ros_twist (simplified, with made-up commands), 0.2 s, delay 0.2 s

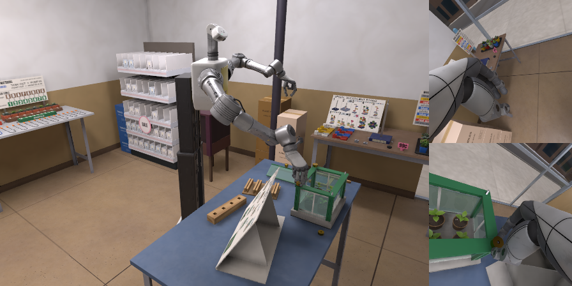R 561 -497 181, 0 1 -100, 55 -84 -1, 9, tips 16 32 134, 17 68 135, 7 47 80, -11 43 71. L 522 456 385, 0 0 -100, -98 -19 0, 18, tips 16 -34 134, 26 -68 135, 7 -68 135, -11 -44 71. Base. Camera 441 -1721 851, -21 91 -37, 98 21 -2

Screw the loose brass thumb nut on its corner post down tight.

right_twist: {linear: {x: 0.003, y: -0.003, z: -0.001}, angular: {x: 0.01, y: 0.00, z: -1.80}}
right_gripper: {position: 0.000}
right_thumb: {thumb_x: 0.000, thumb_y: 0.000, thumb_z: 0.000}
right_index: {index_x: 0.000, index_y: 0.000, index_z: 0.000}
right_middle: {middle_x: 0.000, middle_y: 0.000, middle_z: -0.008}
right_ring: {ring_x: 0.000, ring_y: 0.003, ring_z: -0.011}
left_twist: {linear: {x: 0.000, y: 0.000, z: 0.000}, angular: {x: 0.00, y: 0.00, z: 0.00}}
left_gripper: {position: 0.018}
left_thumb: {thumb_x: 0.000, thumb_y: 0.000, thumb_z: 0.000}
left_index: {index_x: 0.000, index_y: 0.000, index_z: 0.000}
left_middle: {middle_x: 0.000, middle_y: 0.000, middle_z: 0.000}
left_ring: {ring_x: 0.000, ring_y: 0.000, ring_z: 0.000}
cmd_vel: {linear: {x: 0.000, y: 0.000}, angular: {z: 0.00}}
